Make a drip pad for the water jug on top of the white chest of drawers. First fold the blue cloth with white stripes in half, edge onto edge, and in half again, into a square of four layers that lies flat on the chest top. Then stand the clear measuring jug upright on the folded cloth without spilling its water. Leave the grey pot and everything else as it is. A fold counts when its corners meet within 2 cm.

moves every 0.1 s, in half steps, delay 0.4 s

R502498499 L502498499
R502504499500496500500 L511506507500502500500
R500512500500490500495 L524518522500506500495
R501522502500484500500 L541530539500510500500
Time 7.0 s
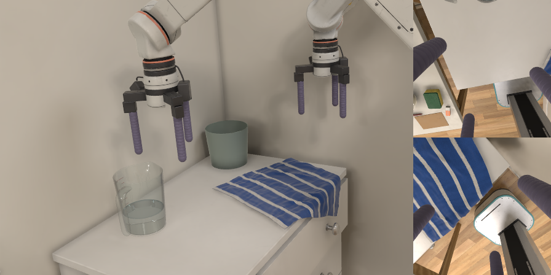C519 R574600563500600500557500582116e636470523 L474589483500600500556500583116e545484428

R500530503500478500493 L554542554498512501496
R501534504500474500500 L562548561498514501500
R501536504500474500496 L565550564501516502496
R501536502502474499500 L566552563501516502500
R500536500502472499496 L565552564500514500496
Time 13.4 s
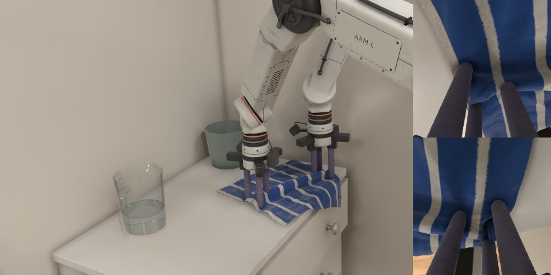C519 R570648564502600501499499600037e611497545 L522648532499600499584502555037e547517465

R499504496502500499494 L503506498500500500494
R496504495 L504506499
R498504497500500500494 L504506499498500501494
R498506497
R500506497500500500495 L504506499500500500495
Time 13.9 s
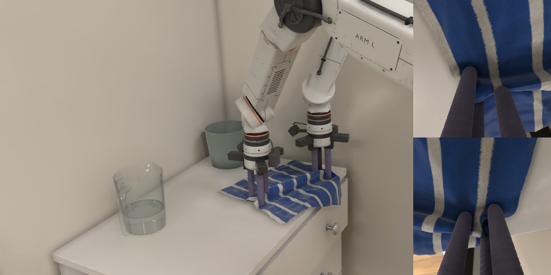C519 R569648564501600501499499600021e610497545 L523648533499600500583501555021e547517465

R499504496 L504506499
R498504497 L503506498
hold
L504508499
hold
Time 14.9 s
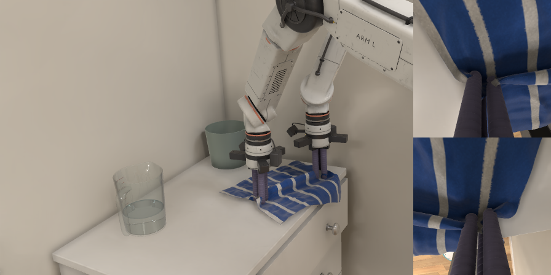C519 R568648563501600501499499600010e610497544 L524648534498600500583502555009e548517466

R497444490498490497495 L500444487496498498495e487476477
R497426482496492498500 L500428480495496496500e495464474
R497422480495494496500 L502422473494494495500e496464472
R494424479494494495500 L500422470494494495500
R487428477492492493500 L499430463492492493500
R484434472492488493500 L499434456492488493500
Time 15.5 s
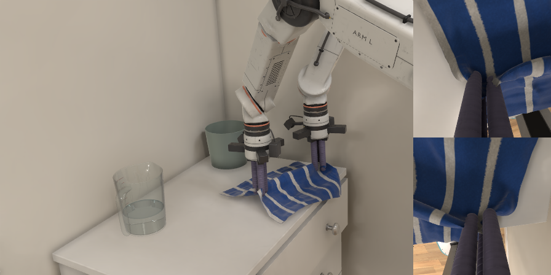C519 R567638561503600499492501600009e616491543 L524638531500600497582502557009e546510461

R484444469492486493500 L499444450494486495500
R487452470494486495500 L500452452494486495500
R489462476495488496500 L502462460494488495500
R492474483498492497500 L502474470495492496500
R495488491 L501486484
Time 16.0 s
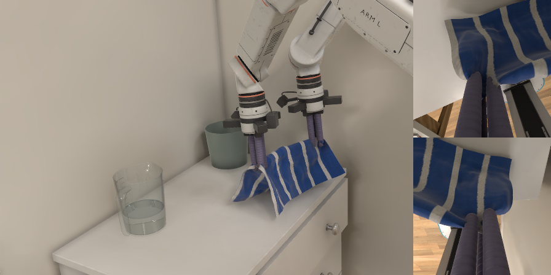C519 R564619555508599493483508598009e625484541 L524619521506599491577501564009e547498451

R499496496
hold
hold
hold
hold
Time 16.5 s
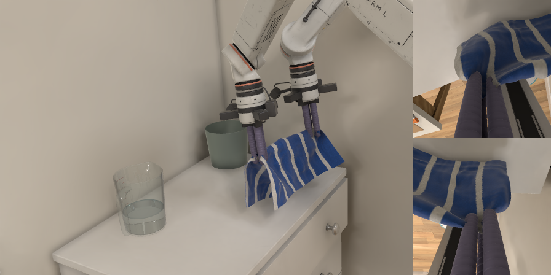C519 R562613551511599492477511597009e625483540 L524613515509599488573502569009e548494447

L500498497
hold
hold
R502500496 L504498495
R509502483498496497500 L514500479499496498500
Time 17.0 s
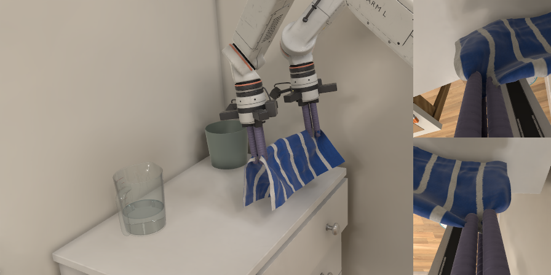C519 R562613551511599492477511597009e626482540 L524613515509599488573502569009e548494447

R518502468496494495500 L525504460496494495500
R524504456494492495500 L534504446495492494500
R526504449492490493500 L539506437494490492500
R528506448494490492500 L540506434494490492500e494486472
R526506449494490492500 L541506435494490492500e492488473
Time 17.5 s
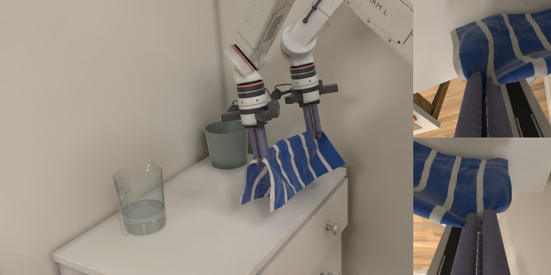C519 R564614548513599490475513596009e625482539 L526614511511599487571502570009e548492445

R526508449493490491500 L539506437494490492500
R526510449491490492500 L539510437491490492500
R526514449492490493500 L539514437491490492500
R525520450494490492500 L538518441494490492500
R520528454495492494500 L531528446495492494500
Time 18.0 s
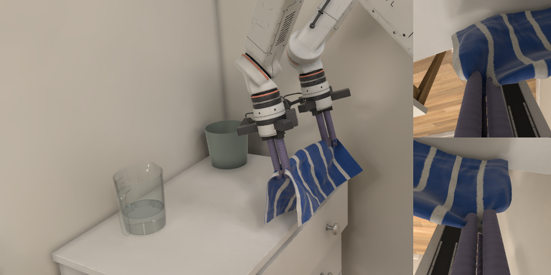C519 R571616534521597486467521592009e624482538 L537616493519597483564501577009e549486437

R512536463495494496500 L520536454496494495500
R500546480496496498500 L503544475498496497500
R485550497 L488550494
R467546513 L469546512
R454538523 L454538523
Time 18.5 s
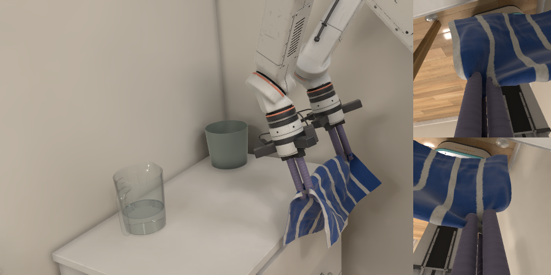C519 R576623522529594482461528588009e619485537 L546623478526594480557501582009e547485433

R446526529 L448528528e466546519
R443518534501498502500 L446518532501498502500
R441512535 L443512534
R441512535 L444510536
R441512538500498500500 L445512537500498500500
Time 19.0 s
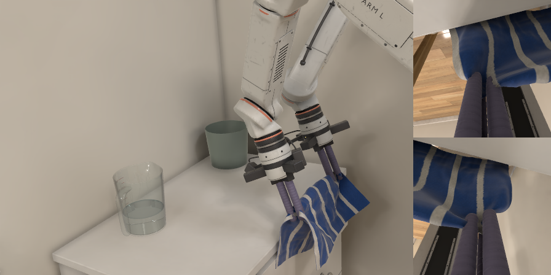C519 R566635526529594481461530587009e607496540 L536635482528594479557502582009e539496439

R441512538 L444512536
R443512537501498502500 L446512534501498502500
R444512538 L446512534501498502500
R444512538501498502500 L447512536501498502500
R443512537 L448512538501498502500
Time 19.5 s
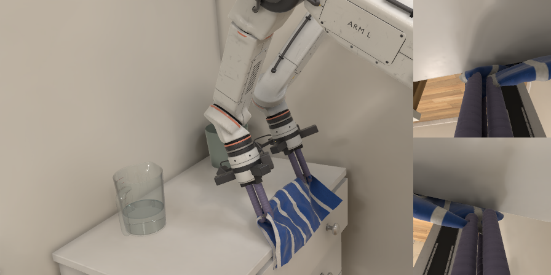C519 R549639536530594482459530586009e599509543 L520639492528594480555501583009e533507444

R446512534501498502500 L450512534501498502500
R453510531501496502500 L456510529500498500500
R464506525 L467506523500498500500
R475504517 L478504517501498502500
R489502509 L489502509
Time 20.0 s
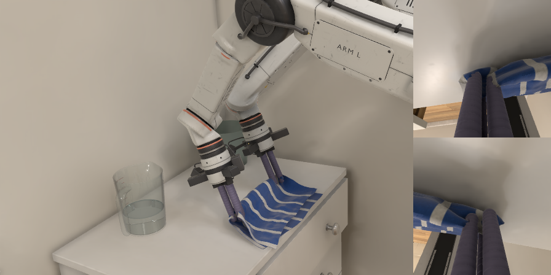C519 R533643547530594483458530586009e592523544 L505643502528594481554501584009e529520450

hold
hold
hold
R502498499
R501496502500500500513 L500498497500500500513
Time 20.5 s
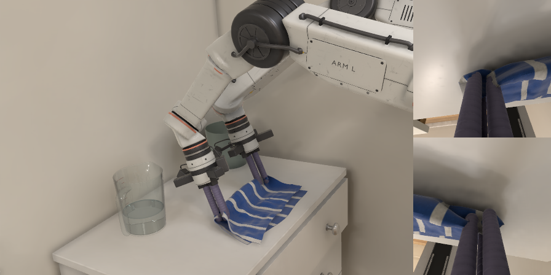C519 R527644552530594483456529585009e589530543 L499644507528594481553501585009e528527452

R502494503 L498496494
R503492508500500500531 L495490494498500501531
R503488510 L492486493
R500478510 L492478496
R498464507 L492466499
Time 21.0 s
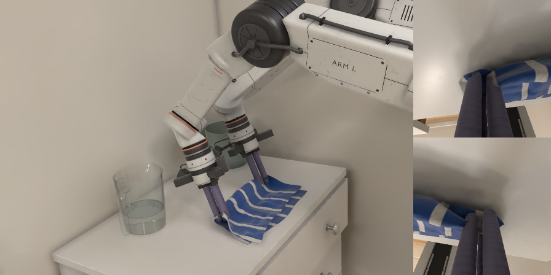C519 R527644552530594483456529585018e589530543 L499644506528594481553501585020e528527452

R494452505501500502504 L492452503500500500504
R492442506 L491442505
R495446504501502504500 L495446504504500502500
R499462498502506509500 L503462500506498505500e499474483
R505478494503508510504 L513478497509498508504
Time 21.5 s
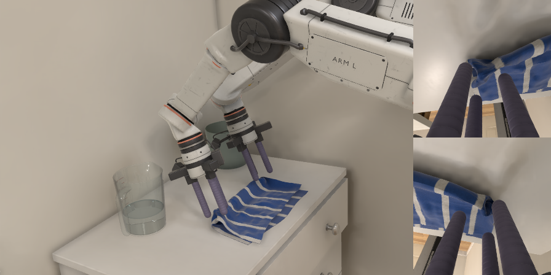C519 R526636555530594484456529585044e590527544 L496636506528594480553502585044e528523451

R508486491504508512500 L515486496512500509500
R513490487505510516503e530460510 L519490495514500512503
R516492485507512522500 L525494493517498515500
R522496480507514525503 L534494489519498515503
R530498477508516527500 L542498483522500516500
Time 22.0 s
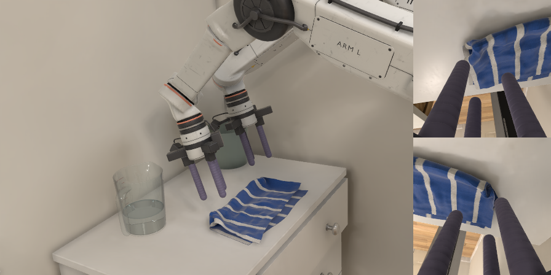C519 R526627555521596485459523588048e595516544 L497627506523597487552499585048e530513445

R538506473505514526500 L552506475523500513500
R550516469499510521500 L566518464521498507500
R552524470497506515500 L568524460515498503500
R546526475495504509500 L560526463510500500500
R540524479494502505500 L547522469506500495500
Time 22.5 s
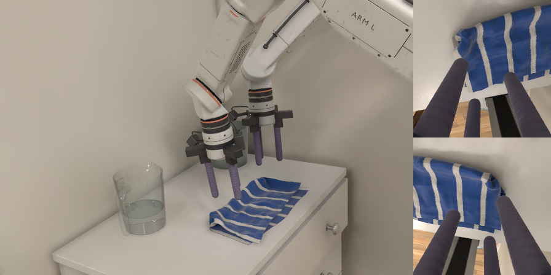C519 R532628549497599490467508594054e608499544 L507628503509599506552490585054e536496436

R529518485497500502500 L534518476504500495500
R519510488498498501500 L525512483
R511502494 L513504490502500499500
hold
R502498499
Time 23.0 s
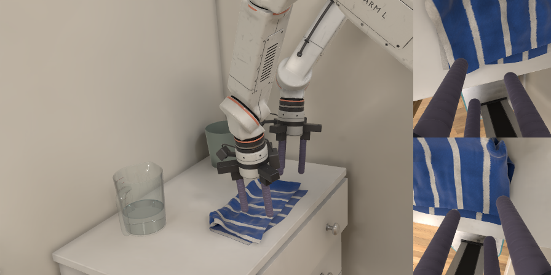C519 R544634543487598486469509595054e615495547 L522634494509598516551482584054e537492430

hold
hold
R505500496502512499506 L504500499498504501505
R508502494500524497512 L509500498497508502511
R508502491501532494500 L510500497495510504500
R508502491502534493506 L512502499495512504516
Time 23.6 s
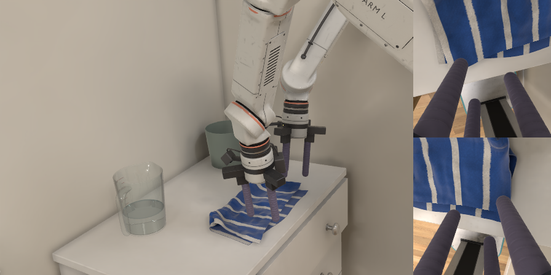C519 R545635542487598486469510595054e615495548 L523635493510598516551481584054e537492429

R510502490504536495500 L511502501495512504500
R511502491501536494507 L512502499495512504505
R511502491501536494500 L512502499496512505500
R511502491502536493506 L513502500496512505506
R510502490502536493500 L512502499495512504500
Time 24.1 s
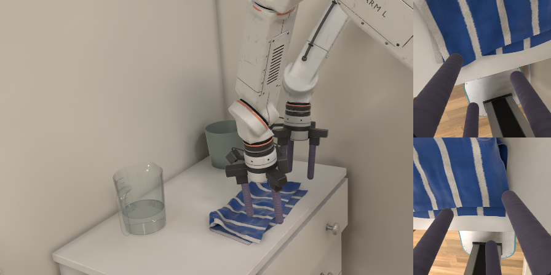C519 R547636540488599490495509599072e611492538 L525636493509599512559485580070e540491433

R510502490501536494507 L510502497495512504505
R511502489501536494500 L512502499495512504500
R511504489502536493506 L513502500495512504505
R511502491502536493500 L511502501495512504500
R510502490502534493505 L512502499495512504505
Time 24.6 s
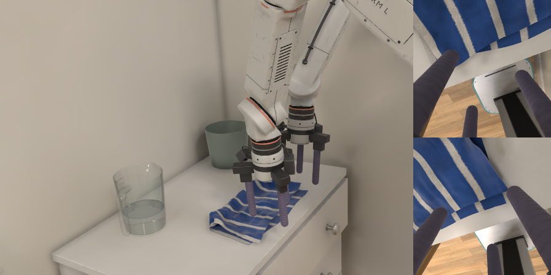C519 R549637538492600495530507595090e606490527 L528637493506600507568491573085e543491438

R510502490502530496500 L512502499495510504500
R508502491502528496503 L510502500495510504500
R508502494501524494500 L507502499497508502500
R506502495500520497503 L506502498497506502505
R506504495500518497500 L506504498498506501500
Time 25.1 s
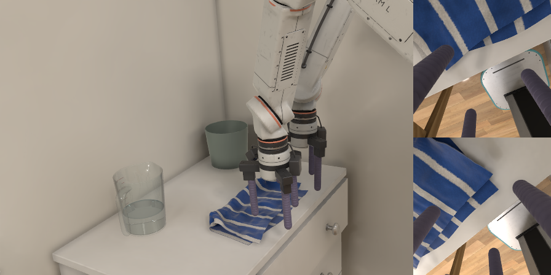C519 R552638535497600498561503579103e602490516 L531638493503600502576497565096e547491442

R506508495500516497500 L506508501500506503500
R504522495 L504522499
R503536498500502500500 L503534498
R502536499 L502536499
R502528499 L501528502
